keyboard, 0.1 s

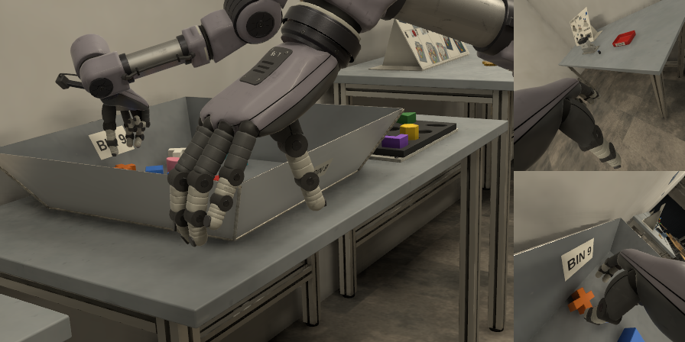R -298 342 1538, 0 100 0, 36 0 93, 60, tips 15 9 124, 24 84 126, 5 84 125, -11 40 66, -27 38 59. L -15 193 595, 0 100 0, 91 0 41, 96, tips 15 12 123, 26 -105 124, 5 -106 125, -16 -106 122, -40 -102 103. Base. Camera 1149, -1 26 97, 100 6 0

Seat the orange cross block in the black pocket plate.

R> f13 x8 thumb 0 1 0 index 0 -2 0 middle 0 -2 0
